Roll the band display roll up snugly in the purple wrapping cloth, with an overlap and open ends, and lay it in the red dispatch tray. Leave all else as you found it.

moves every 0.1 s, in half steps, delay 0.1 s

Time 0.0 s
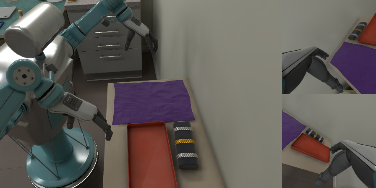C546 R463625336500600500597500477096t515488623i521606624m504606625e395615298 L498628438500600500403500523096t515512623i521394624m504394625e466606512

hold
B500496504
B502485513
B504471524
B506458535
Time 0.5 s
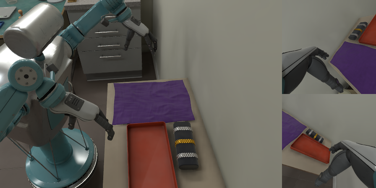C546 R465625335500600500598500479096t515488623i521606624m504606625e397615296 L497628438500600500402500521096t515512623i521394624m504394625e465606511

B508448543
B509443547
B509442548
B509446546
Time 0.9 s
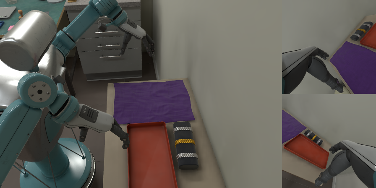C546 R476625326500600500600500492096t515488623i521606624m504606625e412615280 L494628432500600500400500508096t515512623i521394624m504394625e453606502

B507453540
B505464531
B503477520
B502491508
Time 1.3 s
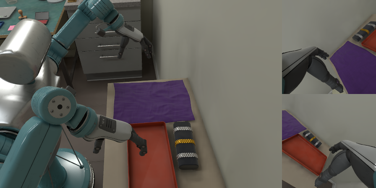C546 R486625321500600500600500504096t515488623i521606624m504606625e430615266 L492628428500600500400500496096t515512623i521394624m504394625e442606492

hold
hold
hold
hold
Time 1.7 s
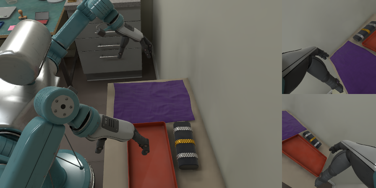C546 R486625321500600500600500504096t515488623i521606624m504606625e432615265 L492628428500600500400500496096t515512623i521394624m504394625e442606491

hold
hold
R510506507t500505501i500495501m500495500 L505504508t500495501i500505501m500506500
R523514514 L513512519500502500500t500489501i500511501m500511500
R542526525i500495501m500495500 L524522534500506500500t500489501i500512501m500512500
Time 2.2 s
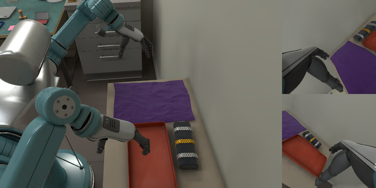C546 R488626322500600500600500504096t515491624i521602625m504604625e432615265 L493629429500600500400500496096t515509624i521398625m504397625e442606491

R556536534500502500500t500503501i500499500m500499500 L533528544500508500500t500487500i500512500m500512500
R567542541t500510502i500494501m500497500 L540534555500508500500t500488500i500511500m500512500
R573544543t500502500i500498500 L542536559500508500500t500488500i500511500m500512500
R573546545t500506501i500496501 L542536559500508500500t500487500i500511500m500512500
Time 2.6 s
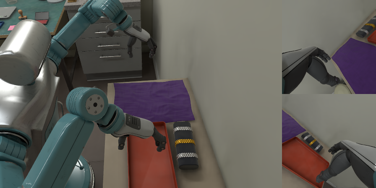C546 R500633329499600500600501503085t515498625i521597626m504600625e440615270 L500635439500600500400500502065t515493624i521414626m504413625e440612497

R573546545500502498500t500514501i500491501m500494500e543500539 L542536559500508500500t500489500i500511500m500512500
R573546543t500497499i500502499m500499500 L542538559500508500500t500490500i500507500m500507500
R573544543m500501500 L542538559500508498500t500498500i500506500m500505500e486524521
R573546543 L542536559500508498500t500498500m500503500
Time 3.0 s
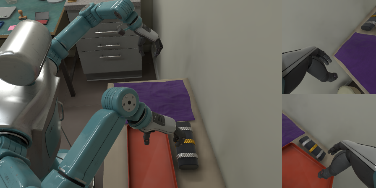C546 R516643338499600500600501502078t515502626i521594626m504596625e450615279 L509643452499600500400499508040t515480625i521426626m504426625e438620503

R571546543500502498500i500502500 L540536559500508500500t500498499i500503499
R569544543 L540536557500508500500t501485497i500510498m500505499
R563540539 L536532551500508500500t500499500i500502500m500501500
R548528529 L527522538t500491498i500506499m500504499
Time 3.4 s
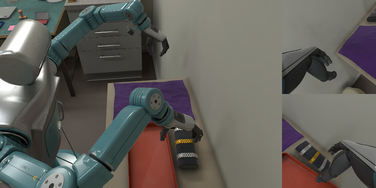C546 R531653348500600500600500501088t515495624i521598625m504598625e460618290 L518650464500600500401500514026t516473623i521433624m504430625e437625506

R531518518 L516516525500502498500t499506501i500495501m500498500
R516508507500502500500 L509506511500502498500
hold
R500500500
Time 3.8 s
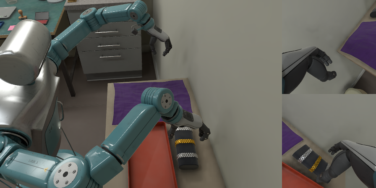C546 R537656351500600500600500501088t515495624i521598626m504598625e464620297 L521653469500600500401500516032t515476624i521430625m504429625e437628506

L498500500
R500502502t500501500i500499500m500499500
R504508506t500505501i500498500m500498500
R505518512t500501500i500499500m500499500
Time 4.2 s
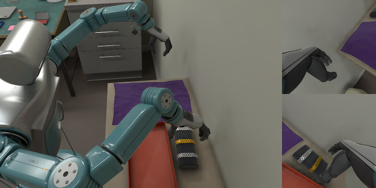C546 R537656351500600500600500500086t515496624i521597626m504598625e464620297 L521653469500600500401500516034t515478624i521429625m504428625e437628506

R509532519
R509544519
R507550513500502500500
R503550508
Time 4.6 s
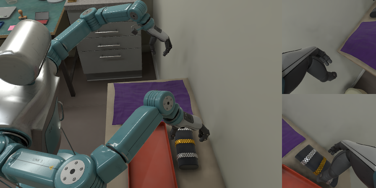C546 R539664355500600500600500500085t515497624i521597626m504597625e466623299 L521653469500600500401500516034t515478624i521429625m504428625e437628506

R500544504
R500536500
R500524500
R500514500
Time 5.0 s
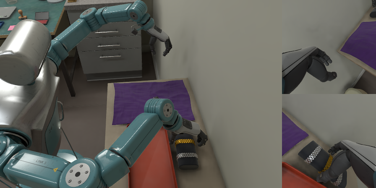C546 R539672355500600500600500500085t515497624i521597626m504597625e467627299 L521653469500600500401500516034t515478624i521429625m504428625e437628506

R500506500
hold
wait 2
Rt500505500i500496500m500495500
hold
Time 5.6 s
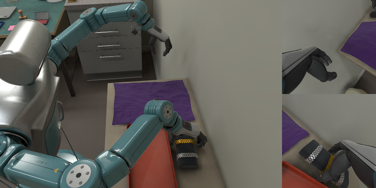C546 R539674355500600500600500500085t515497624i521597626m504597625e467628299 L521653469500600500401500516034t515478624i521429625m504428625e437628506

Rt500505500i500496500m500495500
Rt500505500i500496500m500495500
Rt500505500i500496500m500495500
Rt499500500i500496500m500495500
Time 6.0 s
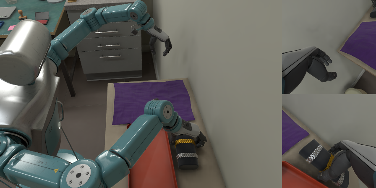C546 R539674355500600500600500500074t515502624i521592626m504591625e467628299 L521653469500600500401500516034t515478624i521429625m504428625e437628506

Rt500499500i500496500m499500500
Rt500507500i500498500m500499500
Rt501520499i500492500m500495499
Rt502530498i500485500m501491499
R500496500t502531497i500482499m500489499
R500490500t501531496i499480498m500487498
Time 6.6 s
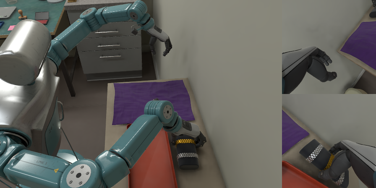C546 R539674355500600500600500500068t516506624i521589626m504589625e467628299 L521653469500600500401500516034t515478624i521429625m504428625e437628506

R500476500
R500458500i499480499 L500500500
R500442500
R500436500
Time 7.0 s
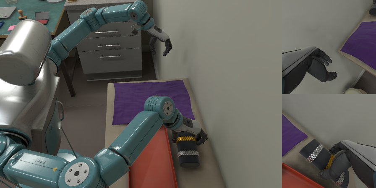C546 R539668355500600500600500500067t515506624i521588625m504588625e467626299 L521653469500600500401500516034t515478624i521429625m504428625e437628506

R500442500
R498456502
R498474500
hold
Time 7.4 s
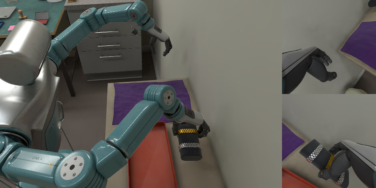C546 R539657355500600500600500500067t515506624i521588625m504588625e466621301 L521653469500600500401500516034t515478624i521429625m504428625e437628506

hold
hold
R493498514
R486498531
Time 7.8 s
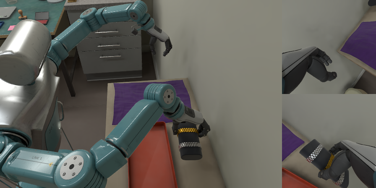C546 R539657356500600500600500500067t515506624i521588625m504588625e466621301 L521653468500600500401500516034t515478624i521429625m504428625e437628506

R472498556500498500500
R460500577500496500500
R453498593
R451498599500498500500e506480557
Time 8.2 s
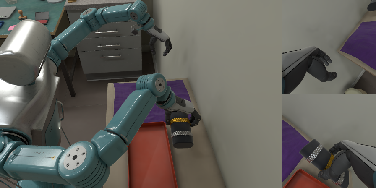C546 R532657369500600500600500501067t515506624i521588625m504588625e467619306 L521653468500600500401500516034t515478624i521429625m504428625e437628506

R449500601500496500500
R449500601500496500500
R449500601
R449500601502498500500
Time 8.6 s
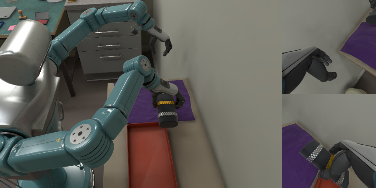C546 R521657390500600500600500503067t515506624i521588625m504588625e468616319 L521653468500600500401500516034t515478624i521429625m504428625e437628506

R453504591500496500500
R460510579
R470518562
R477524544
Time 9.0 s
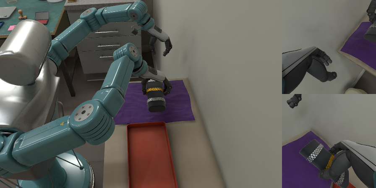C546 R512659409500600500600500505067t515506624i521588625m504588625e468615335 L521653469500600500401500516034t515478624i521429625m504428625e437628506

R486520527
R491514515
R495506508
hold
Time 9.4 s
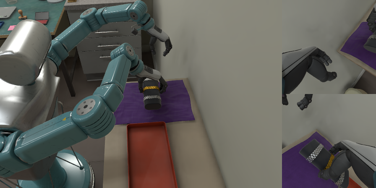C546 R509663414500600500600500505067t515506624i521588625m504588625e468617341 L521653469500600500401500516034t515478624i521429625m504428625e437628506

hold
hold
R500506498
R500516498
R500528500t500531496m501488499e508522499
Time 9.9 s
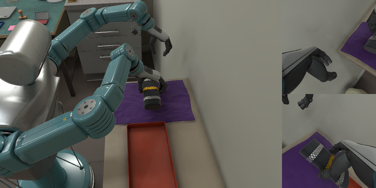C546 R509664414500600500600500505067t515506624i521588625m504588625e468617341 L521653469500600500401500516034t515478624i521429625m504428625e437628506

R500534500e512534499
R498536500
R498530500
R498518500
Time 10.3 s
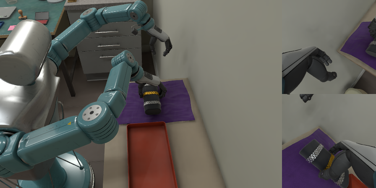C546 R509671414500600500600500505067t514506624i521588625m504589625e470623341 L521653469500600500401500516034t515478624i521429625m504428625e437628506

R500510500t501524498i500485499m500491499
R500504500t500508500i500495500m500497500
Rt500499500i500501500m500501500
Rt500499500i500501500
